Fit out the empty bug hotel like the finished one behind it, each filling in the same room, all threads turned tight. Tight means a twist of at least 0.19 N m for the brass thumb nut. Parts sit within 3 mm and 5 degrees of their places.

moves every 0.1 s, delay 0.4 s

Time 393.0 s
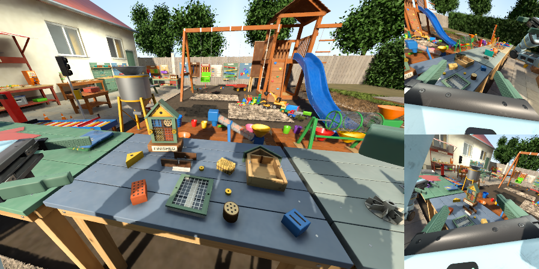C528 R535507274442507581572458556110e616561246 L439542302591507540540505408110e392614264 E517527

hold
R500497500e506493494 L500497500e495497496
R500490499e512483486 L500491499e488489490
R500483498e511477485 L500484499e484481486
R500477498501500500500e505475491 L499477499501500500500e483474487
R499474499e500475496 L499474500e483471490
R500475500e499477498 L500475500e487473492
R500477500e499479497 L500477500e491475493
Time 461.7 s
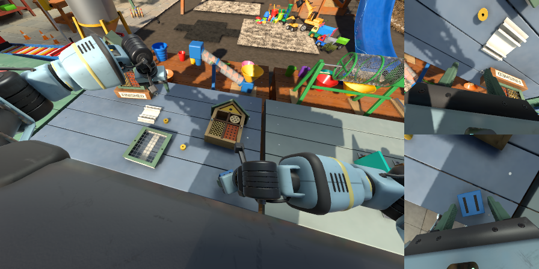C557 R523625281489595528594500535071e606574259 L450602376502594535401506491059e393552304 E515556

hold
hold
hold
hold
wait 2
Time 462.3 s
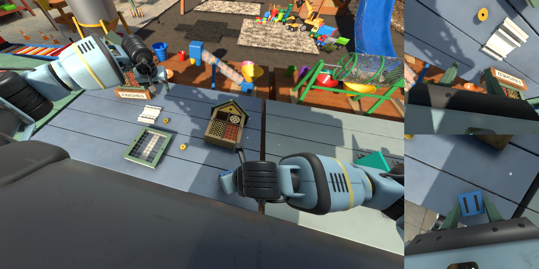C557 R523625281489595528593500536051e606574259 L450602376502594535401506491059e393552304 E515556

hold
R500488500e500491505
R500475500e499484509
R499465500e499481510
R499460502500501500500e498479511
R500459512500504500500
R500465525500507500500
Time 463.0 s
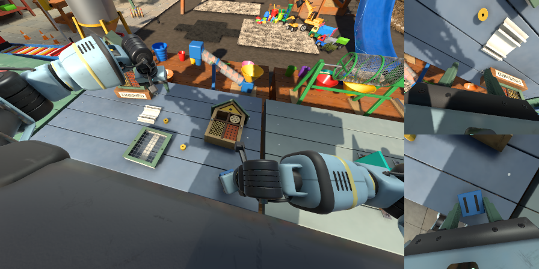C557 R523621281489595528593500536051e606573259 L450602376502594535401506491059e393552304 E515556

R499479542500511500500
R499492555500514500500
R499499560500516500500
R499500562501517500500
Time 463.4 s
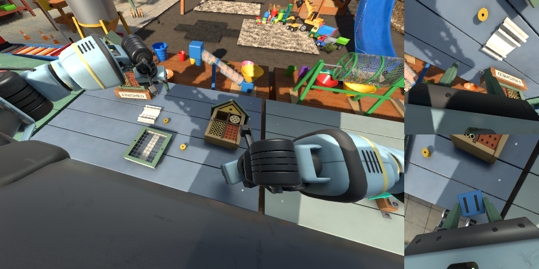C557 R523607283490595528594500534051e605564264 L450602376502594535401506491059e393552304 E515556

R499500561501517500500
R499501561501517500500e473492515
R500501562501517500500
R500501561501516500500
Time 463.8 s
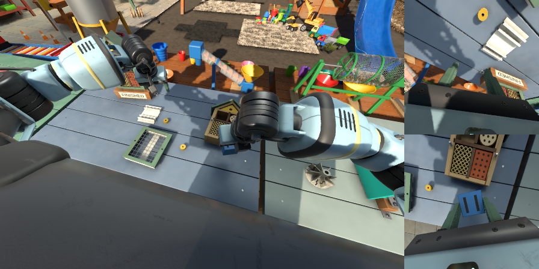C557 R522602307497596529599500511051e599560269 L450602376502594535401506491059e393552304 E515556

R499502558501516500500
R499504552502514500500
R500509536502509500500
R501514518501505500500
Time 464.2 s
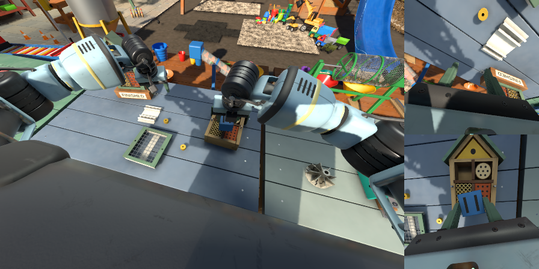C557 R522602334504596529599500486051e587558276 L450602376502594535401506491059e393552304 E515556

R501513507
R500507502
R500502501
hold
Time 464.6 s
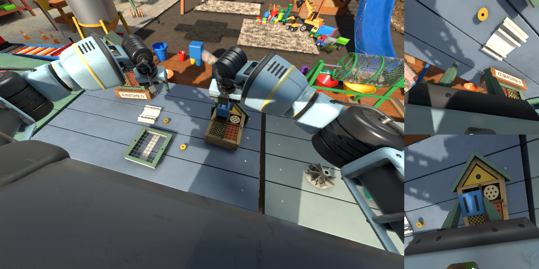C557 R522605352509595529595500470051e571555281 L450602376502594535401506491059e393552304 E515556

hold
hold
R500505500
R499510501
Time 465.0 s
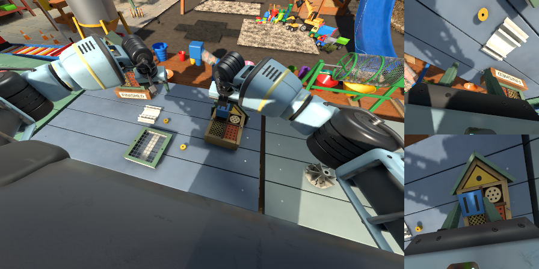C557 R522607353509595529595500469051e569557281 L450602376502594535401506491059e393552304 E515556

R499511501501500500500
R500508501
R501508500
R501509500
R500512500
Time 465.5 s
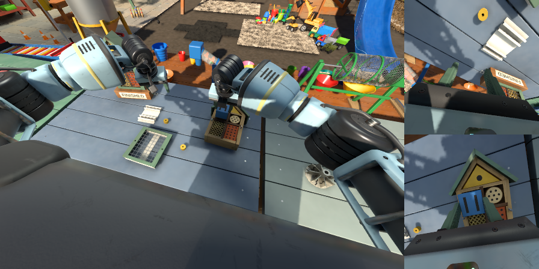C557 R521609353509595529595500469051e569558281 L450602376502594535401506491059e393552304 E515556

R499515500
R500515500
R500512500
R500506500
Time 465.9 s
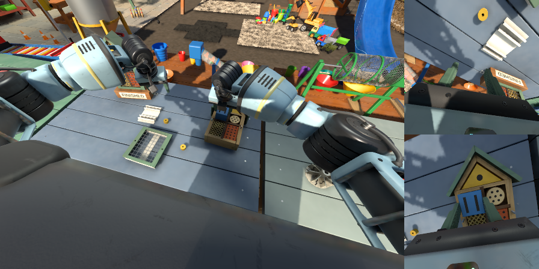C557 R522614354509595530595500469051e569560281 L450602376502594535401506491059e393552304 E515556

hold
hold
R500500500500500500510
R500500500500500500508
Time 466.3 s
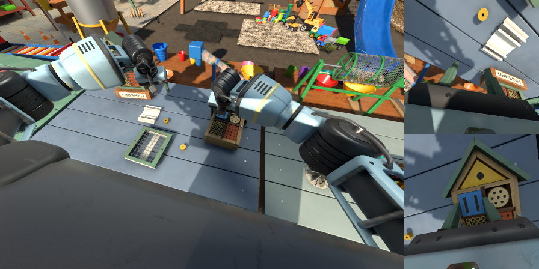C557 R521619354509595530595500469051e568562280 L450602376502594535401506491059e393552304 E515556

hold
hold
hold
hold
R500487500 L498501495499493497500
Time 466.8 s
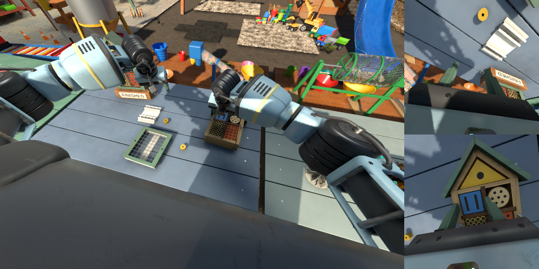C557 R521620354509595530595501469059e568563280 L450602376502594535401506491059e393552304 E515556

R504475499 L495502489498485494496
R520471496 L491503483496476492500
R539476491 L489504478495469491500
R553484488500500499500 L489504476494465490500
R559492487 L489504475494464490495
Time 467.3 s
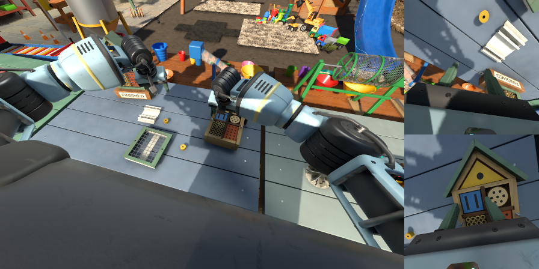C557 R521616353509595530595501469059e568562280 L450602375503594534402509484059e393552304 E515556

R561496486501500499500 L488505475494464490500
R561496486 L487504475495464491497
R561496486 L488504475495463492500
R561496486 L488504476494463493500
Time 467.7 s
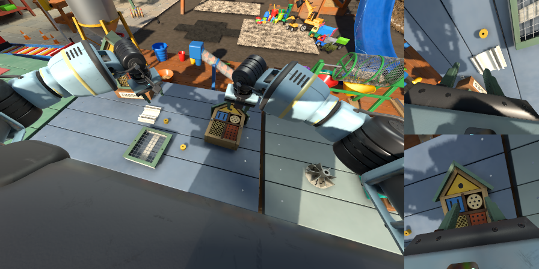C557 R539607350510595530595500469059e583558277 L445604366502596528421519441051e387554300 E515556

R561496487501500499500 L488505475494463493500
R561496487 L488504476495463494495
R561496486 L488505475494463494500
R559496486501500499500 L488504475494463495497
